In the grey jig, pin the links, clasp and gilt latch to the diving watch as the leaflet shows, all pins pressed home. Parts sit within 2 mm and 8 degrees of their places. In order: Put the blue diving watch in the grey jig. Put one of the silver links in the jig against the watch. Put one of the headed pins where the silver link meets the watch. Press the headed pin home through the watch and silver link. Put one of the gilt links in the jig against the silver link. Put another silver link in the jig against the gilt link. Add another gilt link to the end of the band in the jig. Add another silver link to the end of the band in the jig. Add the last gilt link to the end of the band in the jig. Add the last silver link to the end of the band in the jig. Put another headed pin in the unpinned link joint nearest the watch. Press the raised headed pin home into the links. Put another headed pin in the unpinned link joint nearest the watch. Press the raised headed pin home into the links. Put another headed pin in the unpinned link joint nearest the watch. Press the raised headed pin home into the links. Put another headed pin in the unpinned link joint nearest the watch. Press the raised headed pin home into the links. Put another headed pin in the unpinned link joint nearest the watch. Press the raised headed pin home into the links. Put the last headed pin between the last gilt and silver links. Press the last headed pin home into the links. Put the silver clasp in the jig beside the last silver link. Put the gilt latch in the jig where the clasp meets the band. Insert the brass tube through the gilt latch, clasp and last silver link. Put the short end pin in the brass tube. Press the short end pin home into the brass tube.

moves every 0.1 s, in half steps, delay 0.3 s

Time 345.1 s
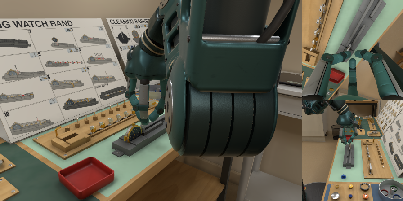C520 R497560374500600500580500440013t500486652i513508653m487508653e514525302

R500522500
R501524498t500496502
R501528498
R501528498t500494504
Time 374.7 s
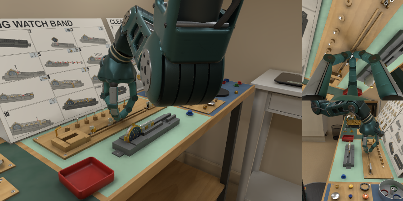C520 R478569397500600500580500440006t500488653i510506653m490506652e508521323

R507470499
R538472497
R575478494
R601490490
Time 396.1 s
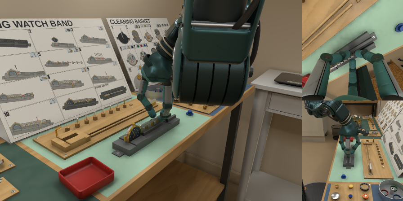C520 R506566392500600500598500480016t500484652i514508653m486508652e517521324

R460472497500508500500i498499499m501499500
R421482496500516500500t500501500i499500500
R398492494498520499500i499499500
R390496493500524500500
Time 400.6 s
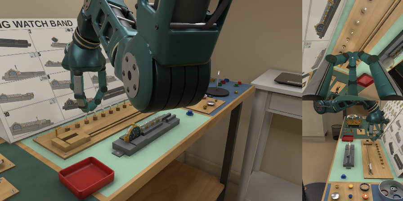C520 R466559386500600500580500440000t500492652i507504653m493504653e505522318

R600502476
R580506483
R546508490
R517508497
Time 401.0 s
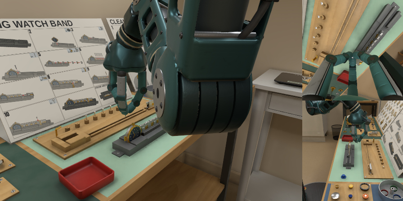C520 R487558381499600500580501440000t500492652i507504653m493504653e511524310

Rt500502499m501498499
hold
hold
hold
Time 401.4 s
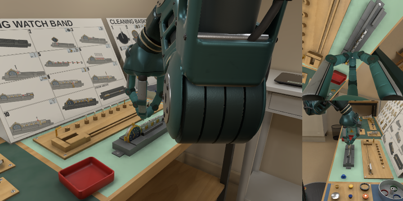C520 R496560379500600500580500440000t500492652i507504653m493504653e513525307

R501504503
R501506503
R500508500
R499508497
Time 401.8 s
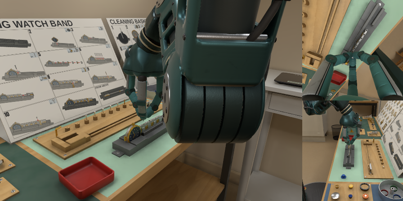C520 R496560379500600500580500440000t500492652i507504653m493504653e513525307

R500506496
R500506496
hold
R500504500i499498499m502498499
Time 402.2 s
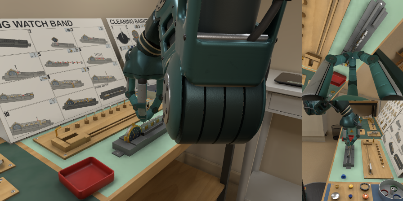C520 R496562379500600500580500440000t500492652i507504653m493504653e513525306

R500504500i499498499m502498499
Ri499498499m502498499
Ri498498498m502498498
Ri498498498m501498498
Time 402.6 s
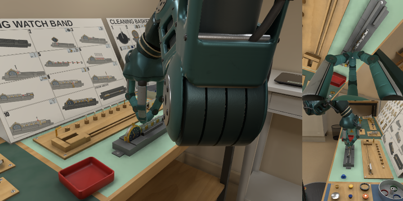C520 R496563379500600500580500440000t500492652i507504653m493504653e513525305

Ri498498499m501498499
R500504500i499498499m501498499
R499510502
Ri498498499m502498499
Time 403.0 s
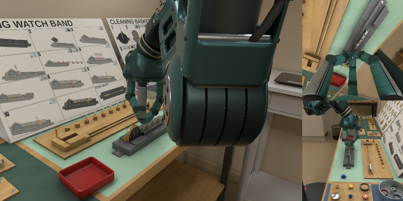C520 R496563379500600500580500440000t500492652i507504652m493504652e513525305

hold
hold
Rt500501499i499499499m501499499
Rt500501500i500500499m500500499
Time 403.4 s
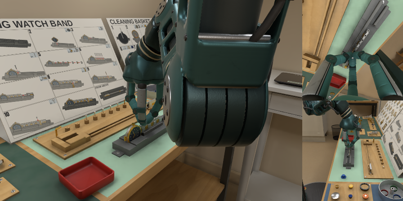C520 R496564379500600500580500440000t500492652i507504652m493504652e513525305

Rt500499500i501501500m499501500
Rt500498500i502501500m498501500
Rt500497500i502501500m498501500
Rt500497500i503502500m497502500
Rt500495500i504502500m496503500
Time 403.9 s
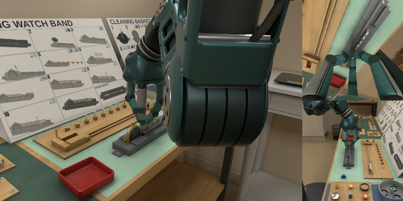C520 R496564379500600500580500440001t500491652i508505652m492505652e513525305

Rm495503501
hold
hold
R500492500
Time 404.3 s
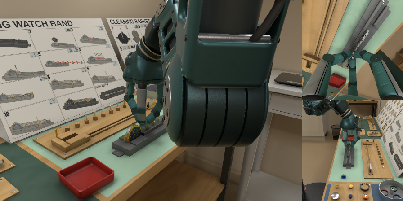C520 R496564379500600500580500440009t500487652i511507652m489506651e513525305

R500480500m501500500
R503474497
R510476493
R513484490
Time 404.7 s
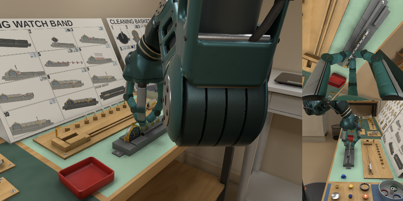C520 R496562379500600500580500440013t500485652i513507652m486508652e513525306

R514494489
R512502492
R506506496
R501508498
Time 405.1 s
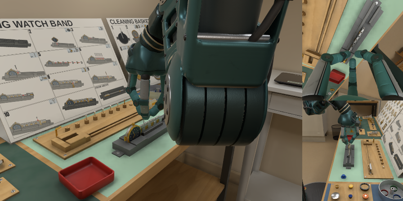C520 R498559378500600500580500440013t500485652i513507652m487507652e514525306

R500510500
R500508500
Rt500499501
R500504500
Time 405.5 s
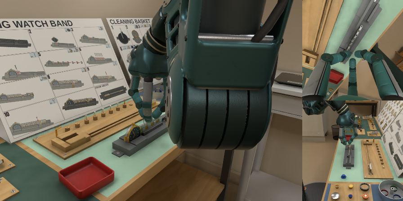C520 R499560377500600500580500440013t500485652i513507652m487507652e514525304

hold
Rt500497501
R500506500t500497502
R500514500t500496502
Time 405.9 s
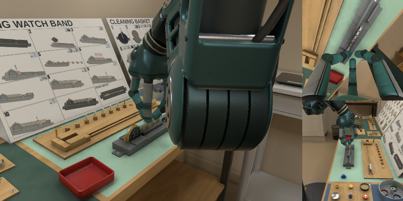C520 R499560377500600500580500440012t500487652i513507652m487507652e514525304

R500520500
R500520500
R501522498t500496502
R501528498
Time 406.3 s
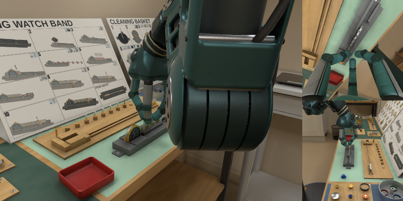C520 R499562377500600500580500440013t500486652i513507652m487507652e514525304

R501530498t500494503
R501528498t500494503
R502528496t500492504
Rt500490505
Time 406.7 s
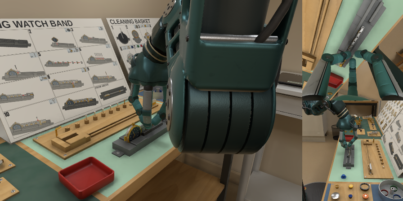C520 R499564377499600501580501440011t500488650i513507652m487507652e514525303

R504526495t500488506
Rt500487507
R504526495t500486507
R504524495t500485508
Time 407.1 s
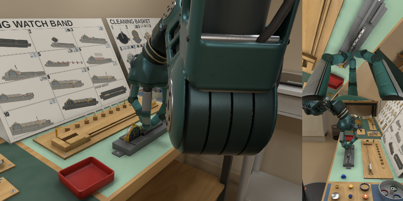C520 R498565377499600502580502441010t500490649i513507652m487507652e514525302

R503512497t500483508
R503498497t500483508
R501478498t500484507
R495460502
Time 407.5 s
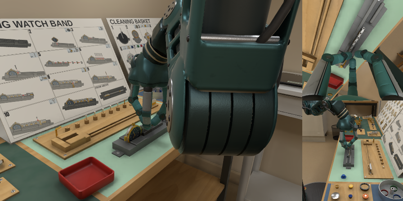C520 R499564377499600502580502441011t500488651i513507652m487507652e514525303

R469460515t500504498
R440476526t500511495
R420492533t500511495
R411500539
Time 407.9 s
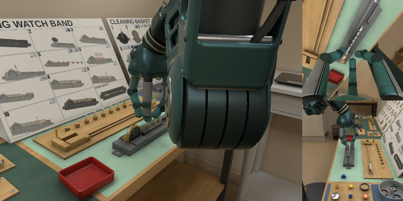C520 R497558378500600500580500440021t500474657i513507652m487507652e513525306

R407504542
R408506540
R411510539
R413514538
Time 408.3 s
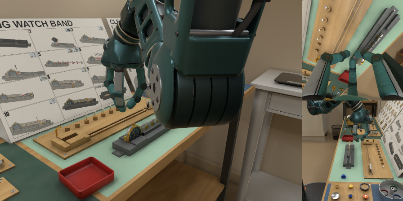C520 R481557385501600500580499440013t500484653i513507652m487507652e510524313

R430520530
R448524523
R473520512
R492512503
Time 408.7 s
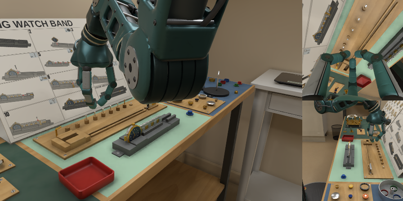C520 R461560393501600499580499440013t500485652i513507652m487507652e501519325

hold
hold
R500500500
hold
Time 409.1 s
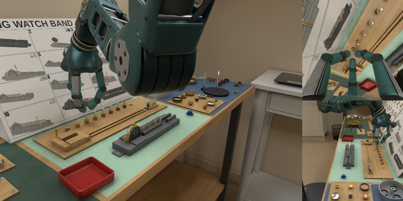C520 R457563395500600500580499440013t500485652i513507652m487507652e499519327

R500504500
R500520500
R500536500
R500534500
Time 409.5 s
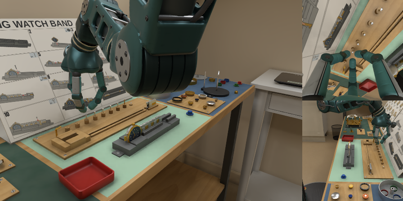C520 R457563395500600500580500440013t500485652i513507652m487507652e499519326

R500522500
R500510500
hold
hold
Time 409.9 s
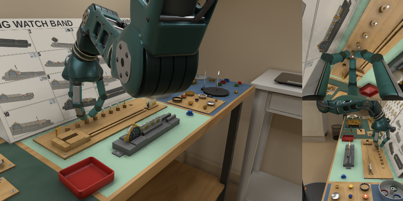C520 R457570395500600500580500440013t500485652i513507652m487507652e500519326

Rt500502500i499499500m502499500
Rt500505500i496498500m504498500
Rt500505500
Rt500505500i496498500m504498500
Rt500505500i496498500m504498500
Rt500505500i496498500m504498500
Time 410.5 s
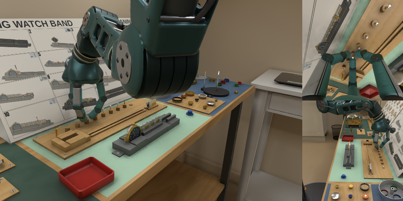C520 R457570395500600500580500440010t500487653i512507652m489507652e500519326

Rt500504500i496498500m504497500
Rt500502499i497498498m503498498
Rt500502498
hold
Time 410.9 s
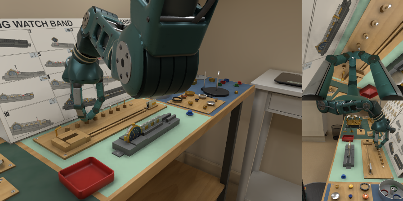C520 R457570395500600500580500440000t500493653i508505653m492504653e500519326

hold
R500490500
R500480500
R500468500
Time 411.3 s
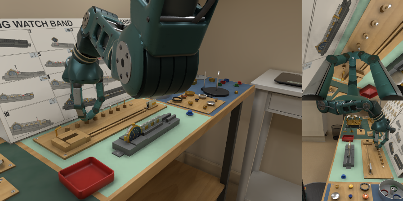C520 R457570395500600500580500440000t500493652i507504652m493504653e500519326

R505462498
R536462488
R570468476
R595478468
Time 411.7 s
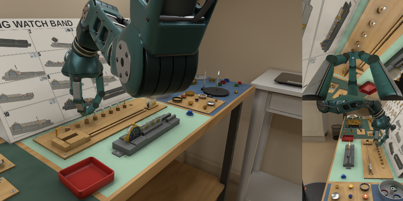C520 R457564395500600500580500440000t500493652i507504652m493504652e500519326

R608488464
R613496462
R608498463
R593502467
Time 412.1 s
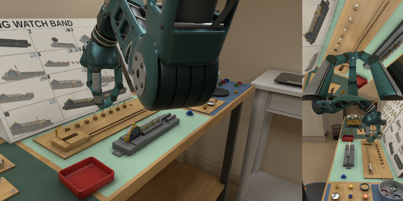C520 R476559389500600500580501440000t500493652i507504652m493504652e508522318

R574506476
R542508488
R515508496
hold
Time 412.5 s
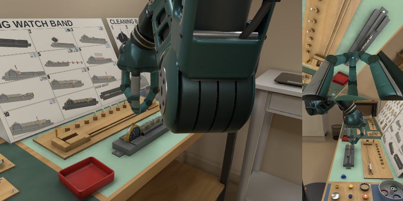C520 R494559383499600500580501440000t500493652i507504652m493504652e512524311

hold
hold
hold
R501502503
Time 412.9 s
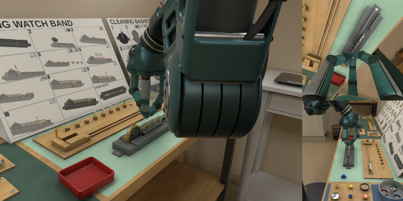C520 R497560382500600500580500440000t500493652i507504652m493504652e514525309

R500506504
R501508503
R498508499
R500506496
R500506496
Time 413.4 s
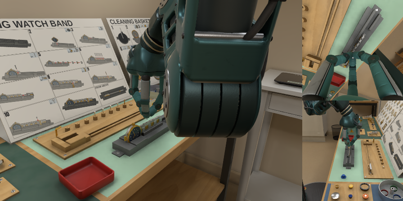C520 R497561382500600500580500440000t500493652i507504652m493504652e514525309

R499506497
hold
R500502500
hold
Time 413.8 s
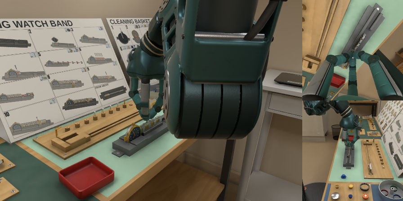C520 R497562381500600500580500440000t500493652i507504652m493504652e514525308

hold
hold
R501506498
R500510500
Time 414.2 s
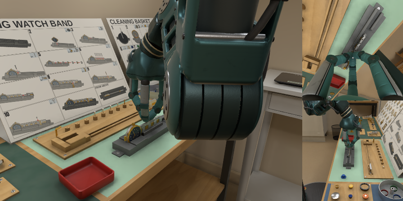C520 R497563382500600500580500440000t500493652i507504652m493504652e513525308

R500508500
hold
hold
Rt500501499i499500499m502499499
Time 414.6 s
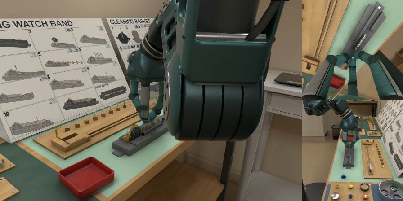C520 R497564381500600500580500440000t500493652i507504652m493504652e514525308

Rt500499500i500500501m500500501
Ri501500500m499501500
Rt500498500i501501500m498501500
Rt500498500i502501499m497502500
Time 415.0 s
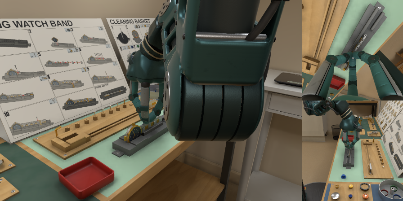C520 R497564381500600500580500440000t500493652i507504652m493504652e514525308

Rt500497500i503502500m497502500
Rt500494500i504502500m494504500
Rm493504501
Rm493504501
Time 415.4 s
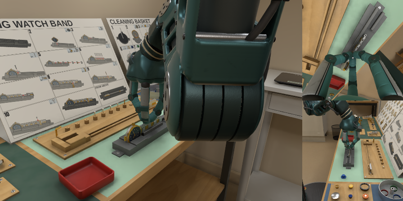C520 R497564381500600500580500440003t500491652i509505652m492505652e514525308

Rm494503501
R500492500m498501501
R500480500m501499500
R503472499m503498500
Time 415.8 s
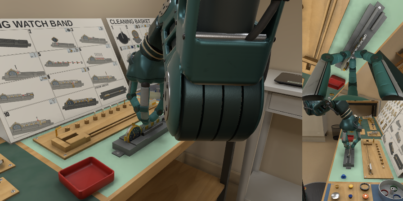C520 R497564381500600500580500440013t500485652i512507652m487508652e514525308

R510476493
R514486489
R516496488
R513502490
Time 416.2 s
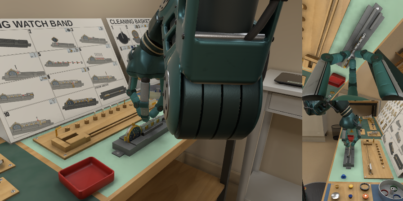C520 R498561381500600500580500440014t500485652i513507652m485508652e514525308

R506504496
R500506500
R499510502
R500508500
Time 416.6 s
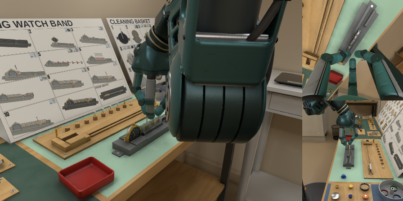C520 R501559379500600500580500440013t500485652i513507652m487508652e514525307

R501506498
Rt500499501
hold
hold
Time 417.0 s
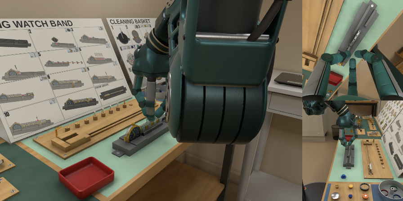C520 R501560379500600500580500440013t500486652i513507652m487508652e514525306

R500510500t500498502
R500518500t500497502
R501522498
R501522498t500497501
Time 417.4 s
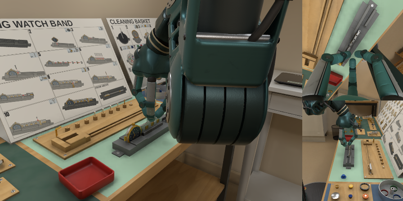C520 R501560379500600500580500440012t500486652i513507652m487508652e514525306

R501526498t500496502
R501530498
R501528498t500494503
R502528496
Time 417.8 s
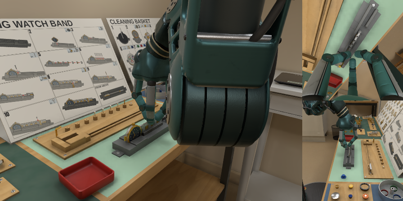C520 R500563379499600501580501440011t500488651i513507652m487508652e514525306

R503528497t500490505
Rt500488506
Rt500486507
Rt500484507
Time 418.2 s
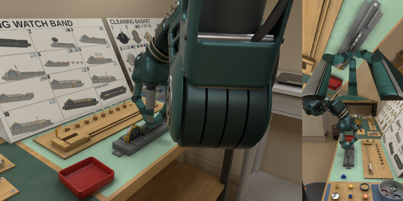C520 R500565380499600502580502440009t500491649i513507652m487508652e514525305

Rt500483508
R503520497t500481508
R502506496t500481509
R501488498t500480509
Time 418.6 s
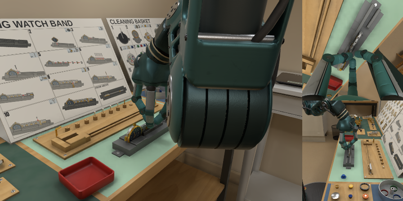C520 R500565380499600502580502441009t500491649i513507652m487508652e514525305

R498468499t500482507
R488458508t500497501
R460466522t500510496
R436482535t500513495
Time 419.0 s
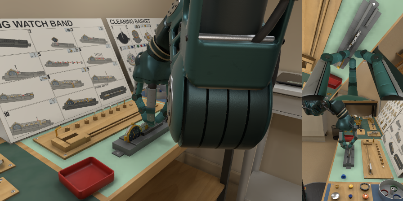C520 R501563379499600501580501440018t500477656i513507652m487508652e514525305

R422496544t500510496
R415502550
R413506549
R414508547
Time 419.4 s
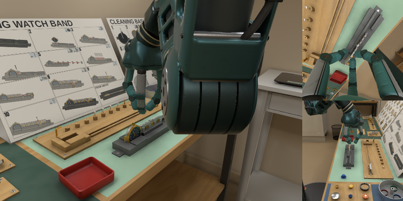C520 R491557384500600500580500440015t500482654i513507652m487508652e511524315

R416512546
R424516543
R442522533
R462522522
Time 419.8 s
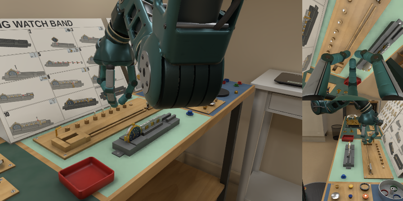C520 R475558394501600499580499440013t500485653i513507652m487508652e506521323

R483516510
R497508503
hold
hold
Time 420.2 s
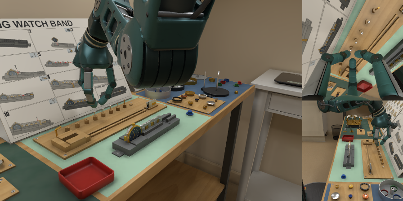C520 R461562401501600499580499440013t500485653i513507652m487508652e500517331

hold
hold
R500522500
R501538498
